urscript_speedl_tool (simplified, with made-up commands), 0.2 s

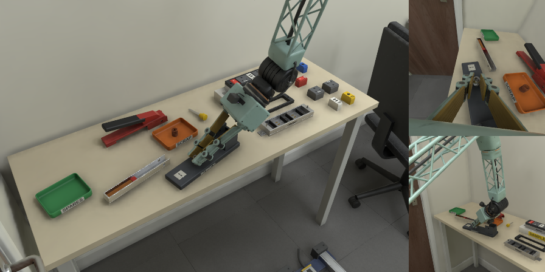R -22 791 810, -68 65 -33, -44 -1 90, 20. Base. Camera 842, 0 66 75, 100 0 0

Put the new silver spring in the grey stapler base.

speedl(in_tool([-0.001, 0.001, 0.001, 0.01, -0.01, 0.01]), a=5)
rq_move(255)
set_base([0.000, 0.000, 0.00])
